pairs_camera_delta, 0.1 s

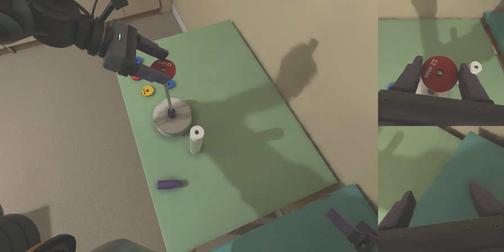R 442 265 476, -1 -27 96, 91 40 12, 94. L -64 -144 412, 78 17 60, 8 93 -37, 63. Base. Head 19 69. Camera 657, 0 -36 -93

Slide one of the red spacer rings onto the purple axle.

R: position x=+0 y=+0 z=+0 | L: position x=-1 y=+5 z=+13 grip=-10 | base forward=+0 left=+0 turn_left=+0.0
